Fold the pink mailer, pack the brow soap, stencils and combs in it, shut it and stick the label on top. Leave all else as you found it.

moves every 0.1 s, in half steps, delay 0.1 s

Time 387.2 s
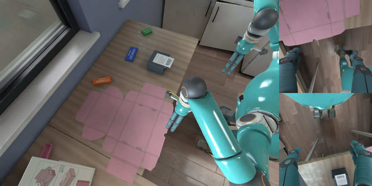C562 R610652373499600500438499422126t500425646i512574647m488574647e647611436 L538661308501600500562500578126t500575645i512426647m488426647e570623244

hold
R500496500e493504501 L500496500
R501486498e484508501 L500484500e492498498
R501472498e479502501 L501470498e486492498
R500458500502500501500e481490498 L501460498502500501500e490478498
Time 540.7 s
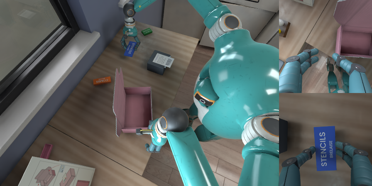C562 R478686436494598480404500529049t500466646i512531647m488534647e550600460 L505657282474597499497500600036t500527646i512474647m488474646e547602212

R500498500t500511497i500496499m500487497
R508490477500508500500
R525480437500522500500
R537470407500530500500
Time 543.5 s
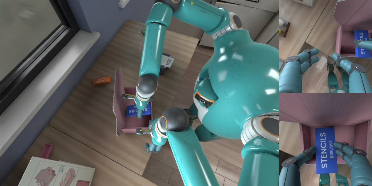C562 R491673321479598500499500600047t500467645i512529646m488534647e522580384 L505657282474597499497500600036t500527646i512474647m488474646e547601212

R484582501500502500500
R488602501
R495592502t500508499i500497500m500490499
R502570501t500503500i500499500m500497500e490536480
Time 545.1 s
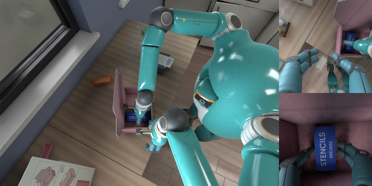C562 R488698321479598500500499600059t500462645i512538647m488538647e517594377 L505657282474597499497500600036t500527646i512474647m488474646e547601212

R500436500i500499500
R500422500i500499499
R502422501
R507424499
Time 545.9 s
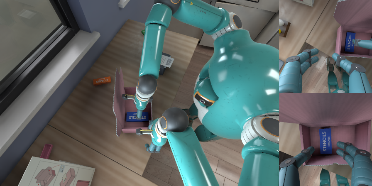C562 R491673321479598500500500600058t500462645i512537646m488537647e522580384 L505657282474596499497500600036t500527646i512474647m488474646e547601212

hold
R504498544500498500500t500498500i500502500m500501499e507482536
R508494587499496502500e514468575
R509490608499496502500
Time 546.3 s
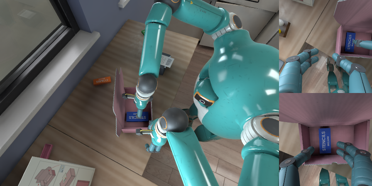C562 R491672327479598500499500600059t500461645i512538646m488537647e524577392 L505657281474597499497500600036t500527646i512474647m488474646e548601212

R511496609500496500500m500501500
R509494604500496500500
R511494604502496501500
R511492604501496503500e538488593
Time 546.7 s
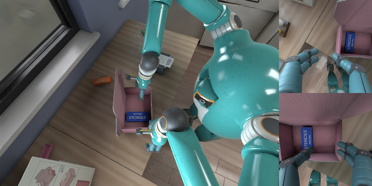C562 R493671350478598499496500600061t500460645i512539646m488539646e529574413 L505657282474597499497500600036t500527646i512474647m488474646e547601212

R509492604499496502500e544492594
R503494603500496500500e545502592
R494500603502496501500
R473500596501496503500
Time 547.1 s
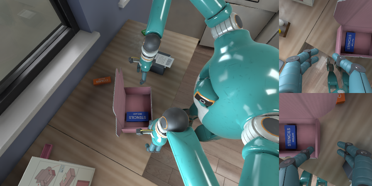C562 R495670373477597498492501600061t500460645i512539646m488539646e539574433 L505657282474597499497500600036t500527646i512474647m488474646e547601212

R455504592502496501500e528542573
R439508584502496501500
R429510577501496503500
R419512564499496502500
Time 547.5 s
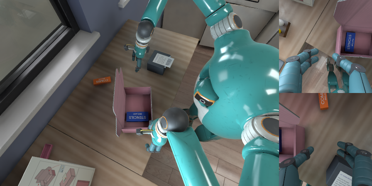C562 R485671392476597497489500599061t500460645i512539646m488539646e543582445 L505657282474596499497500600036t500527646i512474647m488474646e548601212

R410512551499496502500
R402514525501496503500
R398516501501496503500
R398516481501494503500e439528443
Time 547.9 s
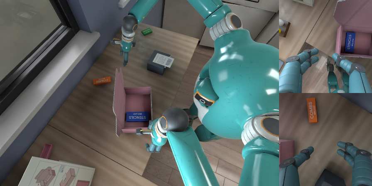C562 R465673401475597496486500599061t500460645i512539646m488539646e534589441 L505657282474596499497500600036t500527646i512474647m488474646e547601212

R403514466
R411512450500496504500
R419510438500496504500
R425512429500496504500
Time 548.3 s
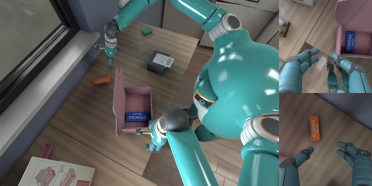C562 R447676394475597495483500599061t500460645i512539646m488539646e524595430 L505657282474596499497500600036t500527646i512474647m488474646e547601212

R434512429
R458508454499498502500
hold
hold
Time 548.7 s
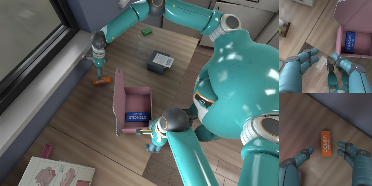C562 R433679381474596494480500598061t500460645i512539646m488539646e515604414 L505657282474597499497500600036t500527646i512474647m488474646e547601212

R502498501
R500506500
R497532501
R497560505
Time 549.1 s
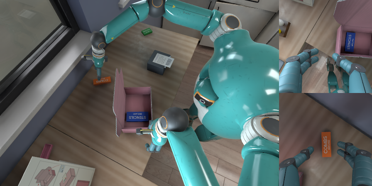C562 R433679381473596494480500598061t500460645i512539646m488539646e515606414 L505657282474597499497500600036t500527646i512474647m488474646e547601212

R499568506500502500500
R498562504t500504500i500496500m500496500
R499554502t500505500i500495500m500495500
R500548500t500505500m500495500
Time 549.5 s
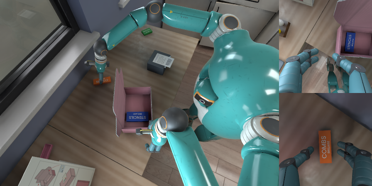C562 R433693382473596495481500598059t500462645i512537646m488537647e513613413 L505657282474597499497500600036t500527646i512474647m488474646e547601212

R500528500t500505500i500495500m500495500
Rt500505500i500495500m500495500
R500500500t500505500m500495500
Rt500505500i500495500m500495500
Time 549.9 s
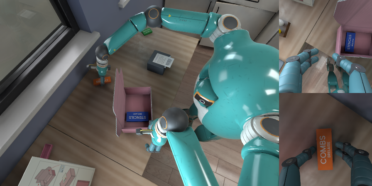C562 R433698382473596495481500598047t500468645i512532646m488532647e513616413 L505657282474597499497500600036t500527646i512474647m488474646e547601212

Rt500505500i500496500m500495500
Rt500505500i500496500m500495500
Rt500505500i500496500m500495500
R500496500t500500499i500496500m500499500
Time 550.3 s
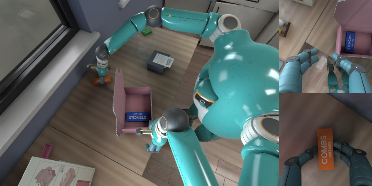C562 R433698382473596495481500598038t500473646i512528646m488527647e513616413 L505657282474597499497500600036t500527646i512474647m488474646e547601212

R500476500t500503499i500499500m500498499e504480497
R500454500t500507498i500497499m500495499
R498440499t500511497i500494498m500493498
R503450499i500493498
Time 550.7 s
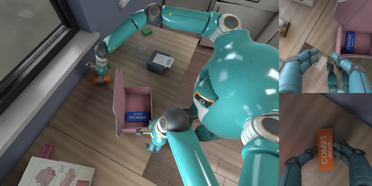C562 R433692382473596495481500598036t500473645i512527646m488527647e514610413 L505657282474596499497500600036t500527646i512474647m488474646e547601212

R500466500m500492498
hold
Rt500509498
hold
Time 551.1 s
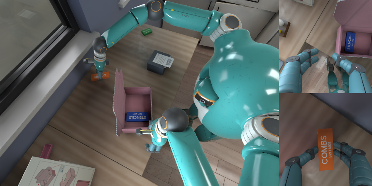C562 R433686382473596495481500598035t500474645i512527646m488526646e514608414 L505657282474597499497500600036t500527646i512474647m488474646e547601212

hold
hold
R529484533500502500500
R560468566500504500500
R577460576500504500500
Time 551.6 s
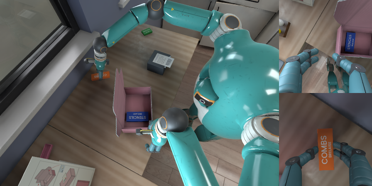C562 R437684387473596495482500598035t500474645i512527646m488526646e519602422 L505657281474597499497500600036t500527646i512474647m488474646e548601212

R586466567500504500500
R593470552501506498500
R598472537501506498500e567448564
R605474521501504498500e569452556
